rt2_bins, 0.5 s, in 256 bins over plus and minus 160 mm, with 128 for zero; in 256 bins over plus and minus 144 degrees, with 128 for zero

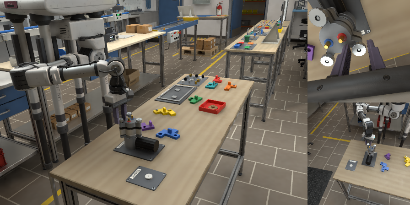R 558 -131 145, 0 -1 -100, 4 -100 1, 31. Base. Camera 1315 -788 628, -60 70 -39, 76 64 -4

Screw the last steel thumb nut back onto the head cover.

0 128 128 128 128 128 135 208 128 128 128
